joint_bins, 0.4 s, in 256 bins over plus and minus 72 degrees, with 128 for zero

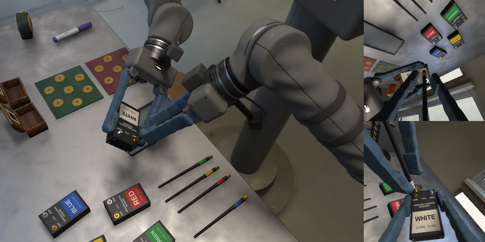R joints 101 14 -128 104 9 -49 -91, 630 106 193, 71 59 -38, 66 -38 64, 54. L joints 50 41 -41 119 -159 101 151, 589 147 232, 56 -32 -76, 72 64 26, 27. Camera 752 440 722, -36 -47 -81, -85 51 8

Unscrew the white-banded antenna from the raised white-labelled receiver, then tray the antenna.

128 128 128 128 128 128 128 91 123 134 131 128 144 108 97 56
